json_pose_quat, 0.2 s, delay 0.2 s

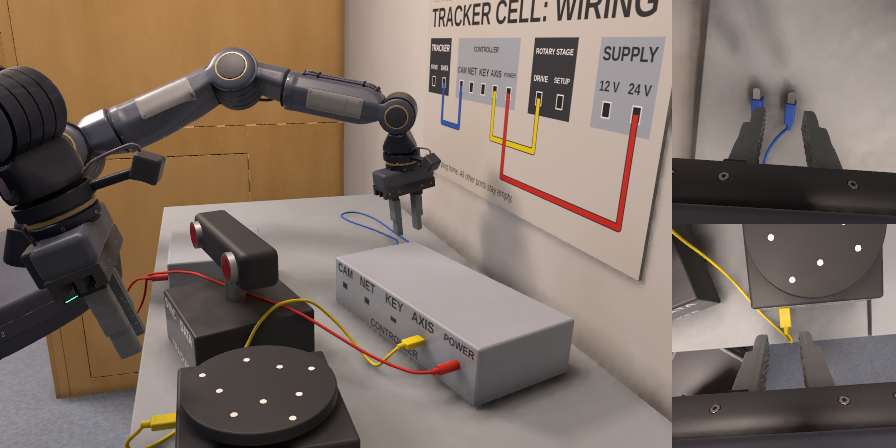R 534 -204 145, 27 18 -95, 57 -82 0, 27. L 639 465 66, 9 10 -99, -68 -73 -14, 33. Base. Camera 900 -596 415, -35 89 -30, 93 36 0
{"right": {"position": [0.534, -0.204, 0.145], "rotation": [0.048, -0.941, -0.294, -0.159], "gripper": 0.027}, "left": {"position": [0.639, 0.465, 0.066], "rotation": [0.064, -0.928, 0.365, -0.024], "gripper": 0.033}, "base": [0.000, 0.000, 0.000]}

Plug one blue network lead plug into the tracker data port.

{"right": {"position": [0.535, -0.205, 0.144]}, "left": {"position": [0.639, 0.463, 0.062]}}
